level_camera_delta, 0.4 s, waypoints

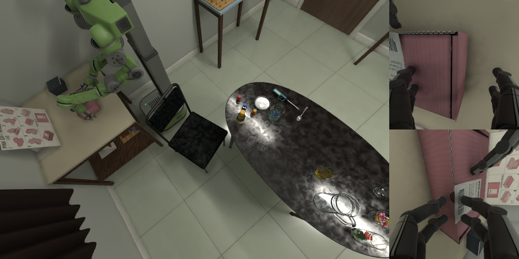R -993 1012 734, -64 65 -42, -54 -76 -36, 23, tips 19 -19 147, 18 19 146, -18 20 147, -18 -20 147. L -980 1028 576, -22 95 23, 58 32 -75, 126, tips 19 74 147, 18 -74 147, -18 -74 147, -18 74 147. Base. Camera 1092, -12 93 34, 99 13 0

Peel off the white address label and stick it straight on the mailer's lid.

R489496500500487500499t500501500i500501500m500500500r500500500 L500502501499500499500t500500500i500502501m500503501r500499500 B500500500
